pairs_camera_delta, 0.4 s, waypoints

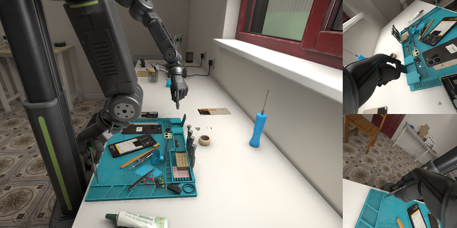R -201 118 498, -6 89 45, -96 -17 22, 2, tips 12 32 104, 20 46 106, 5 47 106, -8 34 52, -18 34 47. L 19 -51 849, -8 89 44, -38 -43 82, 0, tips 28 -65 79, 24 -89 104, 5 -33 54, -8 -32 49, -18 -31 46. Base. Camera 1180, 2 -89 -45

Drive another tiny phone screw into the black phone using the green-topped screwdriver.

R: position x=-7 y=-1 z=-1 rotation rx=+0.3 ry=-0.1 rz=-0.1 grip=-2 thumb thumb_x=+1 thumb_y=+5 thumb_z=-1 index index_x=-1 index_y=-3 index_z=-1 middle middle_x=+0 middle_y=-3 middle_z=-1 ring ring_x=+0 ring_y=+0 ring_z=+0 little little_x=+0 little_y=+0 little_z=+0 | L: position x=+0 y=+0 z=+0 rotation rx=+0.1 ry=+0.0 rz=+0.0 thumb thumb_x=+0 thumb_y=+0 thumb_z=+0 index index_x=+0 index_y=-3 index_z=-2 middle middle_x=+0 middle_y=+0 middle_z=+0 ring ring_x=+0 ring_y=+0 ring_z=+0 little little_x=+0 little_y=+0 little_z=+0 | base forward=+0 left=+0 turn_left=+0.0
